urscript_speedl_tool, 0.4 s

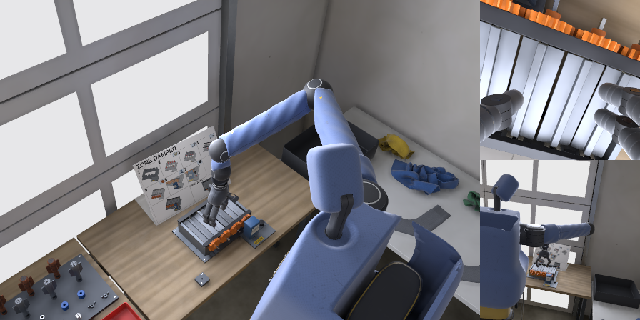R -8 1611 1225, -3 100 -3, -49 -4 -87, 78, tips 0 -51 177, 15 50 178, -15 49 178. Base. Camera 1736, 4 72 69, 100 -5 0

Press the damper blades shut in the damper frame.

speedl(in_tool([-0.096, 0.092, 0.062, 0.08, 0.03, 0.60]), a=5)
rq_move(125)
set_thumb([0.000, 0.000, 0.000])
set_index([0.000, 0.000, 0.000])
set_middle([0.000, 0.000, 0.000])
set_base([0.000, 0.000, 0.000])
